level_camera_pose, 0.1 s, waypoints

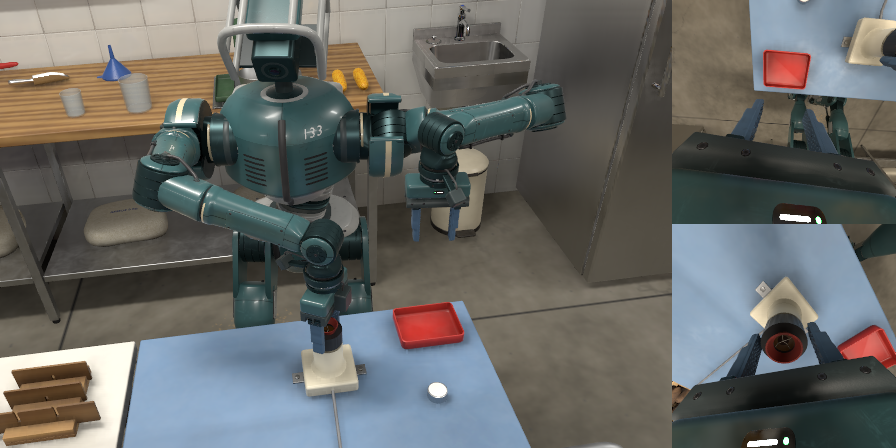R -43 805 793, -1 100 0, 36 0 93, 64. L 163 679 922, 0 100 1, -100 0 1, 55. Base. Camera 919, -2 58 82, 100 3 0
R489701448499600500536500593064 L541670480500600501400500501055 B500500500

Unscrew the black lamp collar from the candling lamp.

R489701448499600500579500562065 L541670481500600500400500501055 B499500500
